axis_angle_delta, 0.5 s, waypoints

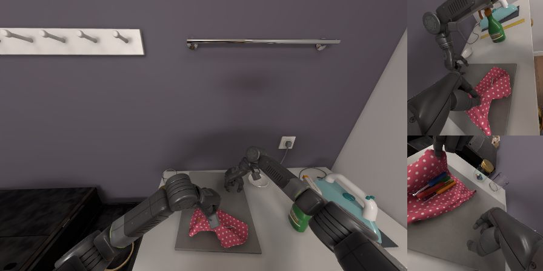R 578 -124 283, -1 -14 -99, 12 98 -14, 17, tips 15 25 124, 15 69 125, 6 43 74, -10 40 66, -21 39 60. L 406 -10 340, 0 0 -100, -72 69 0, 0, tips 13 -40 126, 18 -49 125, 6 -45 63, -10 -43 56, -22 -42 51. Base. Camera 95 3 821, 89 4 -45, 4 -100 0

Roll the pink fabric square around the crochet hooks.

right position: 0.0 0.0 0.0; gripper: 1.7; thumb: 0.0 0.0 0.0; index: 0.0 0.0 0.0; middle: 0.0 0.0 0.0; ring: 0.0 0.1 -0.1; little: 0.0 0.0 0.0
left position: 1.3 0.5 0.4; rotation: 0.02 -0.99 0.11 0.4; thumb: 0.4 -2.0 -0.7; index: 0.2 1.6 -0.7; middle: 0.0 0.0 0.0; ring: 0.0 0.0 0.0; little: 0.1 0.1 0.1
base: 0.0 0.0 0.0
